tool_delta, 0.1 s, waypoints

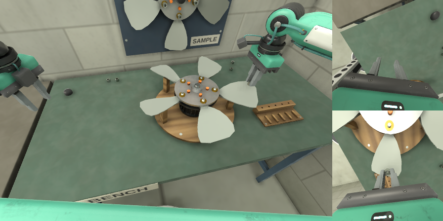R 321 367 453, 0 100 -1, -13 1 99, 16. L -375 327 310, 0 100 0, 30 0 96, 40. Base. Head 3 50. Camera 533, 0 77 64, 100 0 0

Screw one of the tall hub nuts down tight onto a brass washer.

R530512499499500481484 L500500500500500500500 B500501500 E499500
